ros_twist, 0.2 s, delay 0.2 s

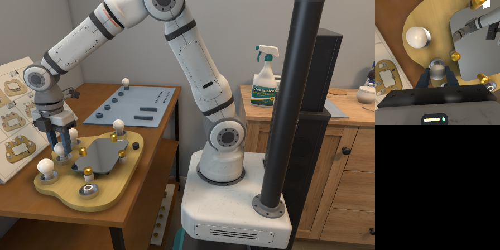R 544 113 848, 1 1 -100, -98 21 0, 38. Base. Camera 80 702 1261, 12 -88 -46, -99 -13 0

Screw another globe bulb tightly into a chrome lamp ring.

twist: {linear: {x: 0.000, y: 0.000, z: 0.000}, angular: {x: 0.00, y: 0.00, z: 0.00}}
gripper: {position: 0.051}
cmd_vel: {linear: {x: 0.000, y: 0.000}, angular: {z: 0.00}}
